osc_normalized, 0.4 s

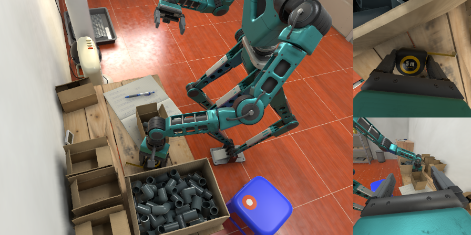R 394 -68 321, 10 99 -7, 96 -7 26, 94. L 513 375 21, 8 16 -98, 89 -46 0, 77. Camera 570 789 918, -17 -56 -81, -98 17 9

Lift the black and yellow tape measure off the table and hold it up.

[0.095, 0.114, -0.050, -0.105, -0.054, 0.014, -0.15, 0.032, 0.018, 0.223, 0.021, -0.049, -0.094, -0.56]
